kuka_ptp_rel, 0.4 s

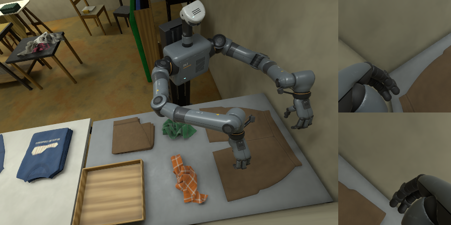R joints 81 49 -54 67 -123 81 -133, 721 -163 252, -1 -1 -100, 96 -28 -1, 47, tips 16 15 123, 26 79 125, 6 79 124, -16 80 121. L joints 63 45 -34 83 56 -81 23, 722 187 259, -1 0 -100, -96 26 1, 48, tips 17 -15 124, 26 -79 124, 6 -79 124, -16 -80 121. Torso joints 609. Base. Camera 799 -493 999, -53 20 -82, 49 86 -10

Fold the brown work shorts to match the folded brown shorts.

R: PTP_REL {A1 0.03, A2 0.01, A3 -0.04, A4 0.32, A5 -0.05, A6 0.13, A7 0.28}
R: GRIP(47.4)
L: PTP_REL {A1 -0.15, A2 0.25, A3 0.19, A4 0.32, A5 0.10, A6 -0.10, A7 -0.01}
L: GRIP(47.8)
SET_base({forward 67.2, left -1.8, turn_left -3.40})
